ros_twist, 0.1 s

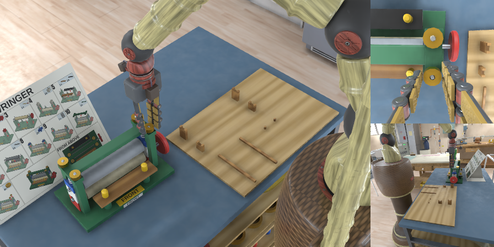R 597 161 1055, 0 0 -100, 0 -100 0, 32. Base. Camera -245 782 2110, 52 -47 -71, -70 -71 -4

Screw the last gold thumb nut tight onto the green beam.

twist: {linear: {x: -0.006, y: -0.003, z: -0.005}, angular: {x: -0.02, y: 0.00, z: -1.86}}
gripper: {position: 0.019}
cmd_vel: {linear: {x: 0.000, y: 0.000}, angular: {z: 0.00}}
